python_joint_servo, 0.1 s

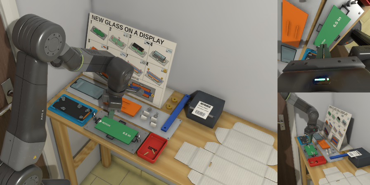R joints 35 33 92 10 61 -132, 394 -269 75, -1 19 -98, -100 -5 0, 3. Torso joints 441. Camera -493 -339 1051, 72 -3 -69, -2 -100 2
arm.servo_j([0.604, 0.583, 1.608, 0.170, 1.071, -2.311])
arm.gripper.move(0.003)
torso.move(0.441)

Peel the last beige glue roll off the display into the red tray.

arm.servo_j([0.712, 0.612, 1.565, 0.146, 1.100, -2.403])
arm.gripper.move(0.000)
